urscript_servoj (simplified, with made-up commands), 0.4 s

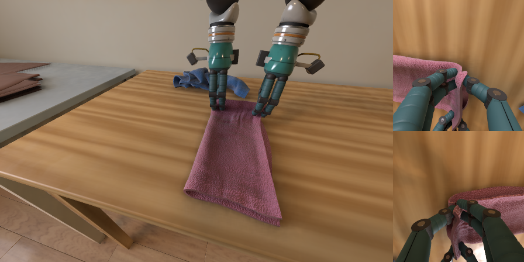R joints 94 31 -89 61 105 -75 -134, 543 -64 43, -14 9 -99, -99 0 14, 0, tips 0 -9 146, 12 5 147, -12 6 147. L joints 102 26 -105 53 -58 70 40, 549 47 42, -16 -8 -98, 99 -1 -16, 2, tips 0 11 146, 12 -9 147, -12 -7 147. Torso joints 469. Base. Head 14 39. Camera 191 21 230, 75 19 -63, 25 -97 0
right: servoj([1.6487, 0.5488, -1.5510, 1.0588, 1.8372, -1.3142, -2.3436])
right: rq_move(255)
right: set_thumb([0.000, -0.009, 0.146])
right: set_index([0.012, 0.005, 0.147])
right: set_middle([-0.012, 0.006, 0.147])
left: servoj([1.7800, 0.4501, -1.8304, 0.9327, -1.0123, 1.2264, 0.6914])
left: rq_move(250)
left: set_thumb([0.000, 0.011, 0.146])
left: set_index([0.012, -0.009, 0.147])
left: set_middle([-0.012, -0.007, 0.147])
set_torso([0.469])
set_base([0.000, 0.000, 0.0000])
set_head([0.2489, 0.6812])

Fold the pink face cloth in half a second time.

right: servoj([1.6872, 0.6425, -1.5242, 1.2560, 1.8425, -1.3386, -2.2287])
right: set_thumb([0.000, 0.006, 0.139])
right: set_index([0.012, -0.007, 0.142])
right: set_middle([-0.012, -0.006, 0.142])
left: servoj([1.8579, 0.5580, -1.8313, 1.1609, -1.0168, 1.2049, 0.8056])
left: rq_move(255)
left: set_thumb([0.000, -0.004, 0.140])
left: set_index([0.012, 0.003, 0.142])
left: set_middle([-0.012, 0.005, 0.142])
set_base([0.000, 0.000, 0.0001])
set_head([0.2477, 0.6801])
